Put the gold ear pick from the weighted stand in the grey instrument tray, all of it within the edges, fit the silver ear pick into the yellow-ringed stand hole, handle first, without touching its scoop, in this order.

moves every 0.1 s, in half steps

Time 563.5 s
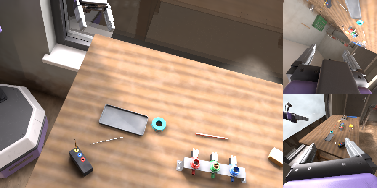C557 R411694372593531518523486404094e278675343 L489704439530528409584538539094e419626469

hold
L500500498
L499502494500502498460e503504486
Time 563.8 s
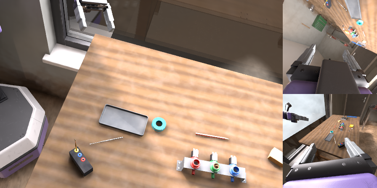C557 R411694372593531518523486404094e278675343 L489704439530528409584538539094e419626469

L496510479505506497460e506508464
L492520459510512494463e509516441
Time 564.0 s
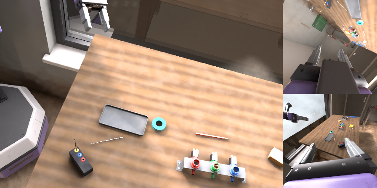C557 R411694372593531518523486404094e278675343 L488704438530528409584538539054e420627468

L489534428517520489500e509522420
L483552396521528486500e508528414
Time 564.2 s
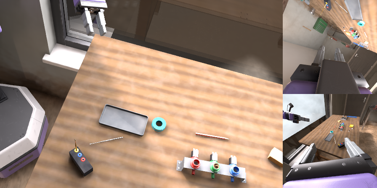C557 R411694372593531518523486404094e278675343 L488706434526530408586535536036e420628462

L478568373527534481500e508534414
L477582360529538480500e508540416
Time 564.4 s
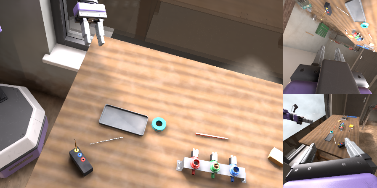C557 R411694372593531518523486404094e278675343 L486711425520535409591528531036e421630455

L475592358531540480500e517536432
L475600360531540480500e526534446
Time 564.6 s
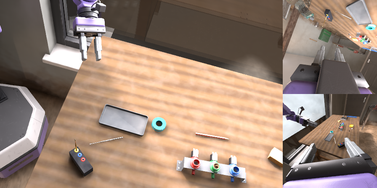C557 R411694372593531518523486404094e278675343 L485716417515540410594523525036e422633449

L476604364529540480500e537530463
L478604373527538479500e541536462
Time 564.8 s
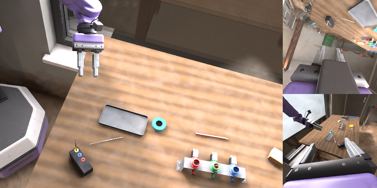C557 R411694372593531518523486404094e278675343 L483725403506548413598515514036e424636446

L479604377527534481500e543542460
L481608381527532481500e546548459
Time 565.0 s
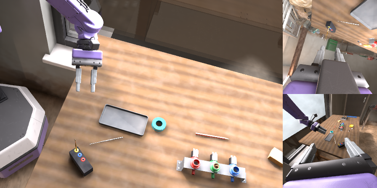C557 R411694372593531518523486404094e278675343 L481731396501553415599510507036e428639443

L482606386524528485500e545554454
L484602394519524486500e548556459
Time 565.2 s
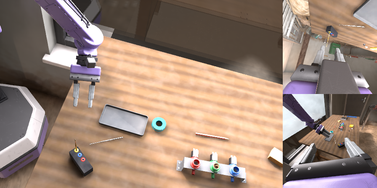C557 R411694372593531518523486404094e278676343 L480740387496558419600505499036e431643439

L489590410512516490500
L491576427
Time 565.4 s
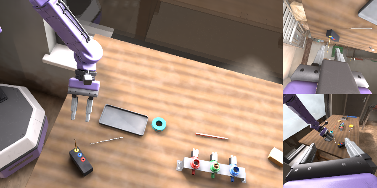C557 R411694372594531518523486404094e278675343 L478749377493563423600501492036e435647436

L495556446503504497500
L496538462
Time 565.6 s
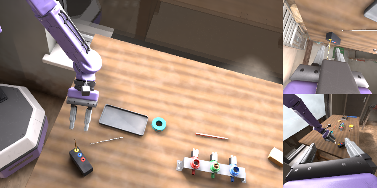C557 R411694372593531518523486404094e278675343 L477755372492564424600501490036e437651433

L499522477
hold
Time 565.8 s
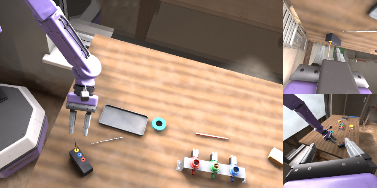C557 R411694372593531518523486404094e278675343 L477757370492564424599500490036e437653432

hold
hold
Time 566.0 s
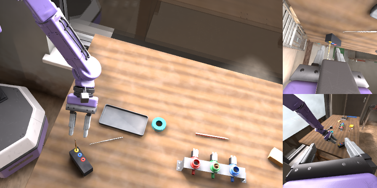C557 R411694372593531518523486404094e278675343 L477757369492564424599500490036e438653432

hold
L500502498
L499504494
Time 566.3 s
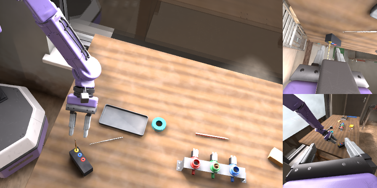C557 R411694372593531518523486404094e278675343 L477757369492564424599500490036e438653432

L498510483
L498516473
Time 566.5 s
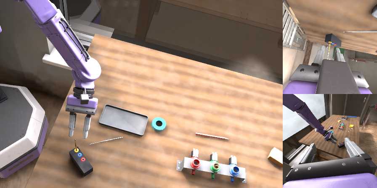C557 R411694372593531518523486404094e278675343 L477758368492564424599500490036e438654431

L497520465
L498522463e516520493
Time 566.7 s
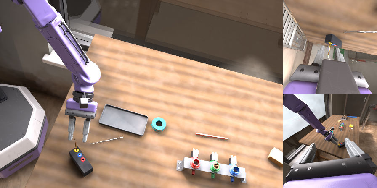C557 R411694372593531518523486404094e278675343 L477760365492564424599500490036e438656430

L498516471e515514499
L498512481e512508501
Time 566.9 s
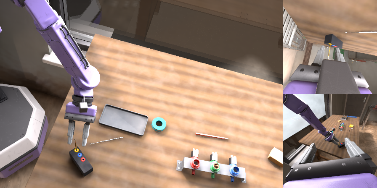C557 R411694372593531518523486404094e278675343 L477761362492564424599500490036e439657430

hold
hold
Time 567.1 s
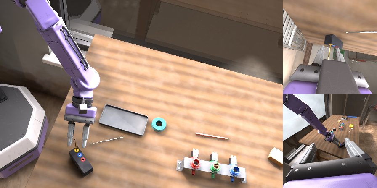C557 R411694372593531518523486404094e278675343 L476762362492564424599500490036e440658430

L500500498
L500500498500500500464
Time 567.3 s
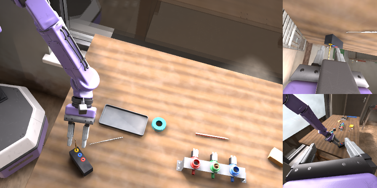C557 R411694372593531518523486404094e278675343 L476762362492564424599500490036e440658430

hold
L500500500
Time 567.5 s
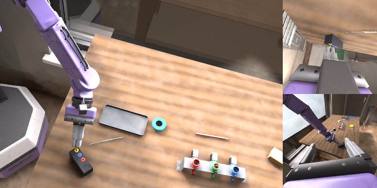C557 R411694372593531518523486404094e278675343 L476762361492564424599500490003e440658430

hold
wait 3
L500496500
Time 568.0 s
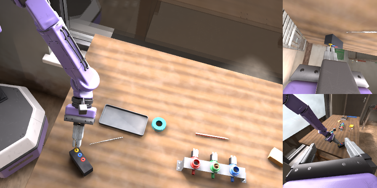C557 R411694372593531518523486404094e278675343 L476762361492564424599500490002e440658430

L500490500
L500480500
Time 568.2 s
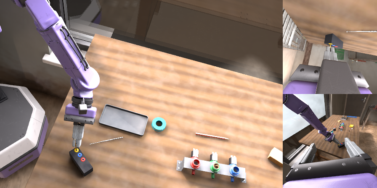C557 R411694372593531518523486404094e278675343 L476761361492564424599500490002e440657430

L500468502
L502456502
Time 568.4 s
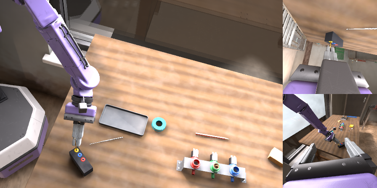C557 R411694372593531518523486404094e278675343 L476759361492564424599500490002e439656431

L503446505503504497500
L509440508506508491500
